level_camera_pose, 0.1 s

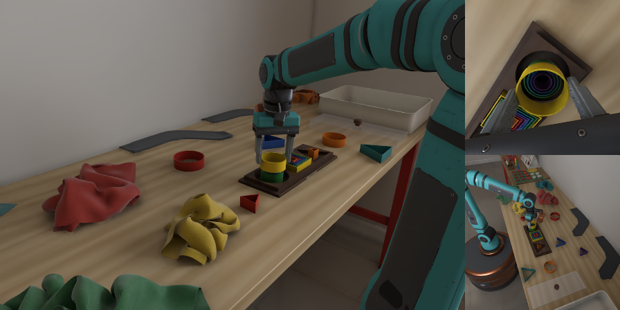R 118 391 906, 0 100 0, -98 0 -18, 69. Camera 462, 1 39 92, 100 -3 0
R530598476500600500402500482069

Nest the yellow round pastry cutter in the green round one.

R530599476500600500402500482067
